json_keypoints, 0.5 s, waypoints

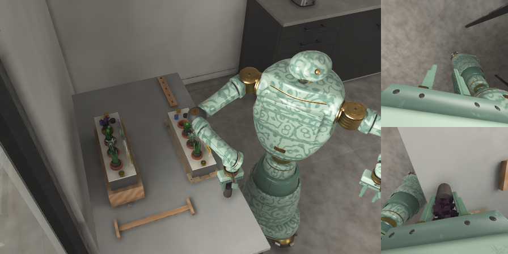R 469 -130 82, 0 -1 -100, 76 -65 1, 39. L 330 408 242, -1 0 -100, -5 -100 0, 38. Base. Camera 1345 172 1438, -60 -35 -72, -50 87 0
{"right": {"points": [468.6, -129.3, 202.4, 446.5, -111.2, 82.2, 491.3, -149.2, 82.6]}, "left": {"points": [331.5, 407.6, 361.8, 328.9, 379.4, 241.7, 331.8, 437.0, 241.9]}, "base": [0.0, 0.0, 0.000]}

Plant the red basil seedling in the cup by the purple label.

{"right": {"points": [445.0, -167.0, 302.4, 436.7, -160.9, 182.4, 452.1, -174.2, 182.4]}, "left": {"points": [331.9, 406.9, 362.3, 329.0, 378.9, 242.2, 332.2, 436.5, 242.5]}, "base": [-0.1, 0.6, 0.001]}
